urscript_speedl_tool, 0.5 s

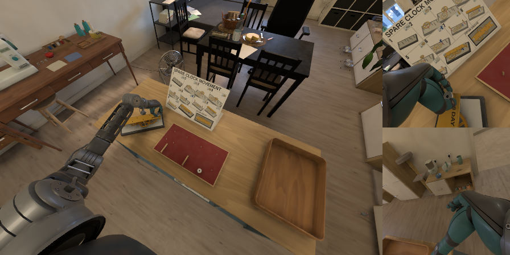R 503 494 -317, 26 57 78, 83 29 -48, 96, tips 15 -12 123, 21 106 124, 4 106 125, -13 107 122. L -230 698 537, 0 100 -1, -71 -1 -71, 14, tips 23 -33 123, 26 -62 126, 4 -61 124, -10 -40 62. Base. Head 36 59. Camera 787, 0 85 52, 100 0 0

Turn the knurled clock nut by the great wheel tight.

speedl(in_tool([0.000, 0.000, 0.000, 0.00, 0.00, 0.00]), a=5) # right
rq_move(0) # right
set_thumb([0.000, 0.000, 0.000]) # right
set_index([0.000, 0.000, 0.000]) # right
set_middle([0.000, 0.000, 0.000]) # right
set_ring([0.000, 0.000, 0.000]) # right
speedl(in_tool([-0.001, 0.001, -0.002, -0.01, 0.00, 0.86]), a=5) # left
rq_move(254) # left
set_thumb([-0.009, 0.003, 0.001]) # left
set_index([0.001, -0.003, 0.002]) # left
set_middle([0.001, 0.000, -0.002]) # left
set_ring([0.000, -0.002, -0.009]) # left
set_base([0.000, 0.000, 0.000])
set_head([0.00, 0.00])
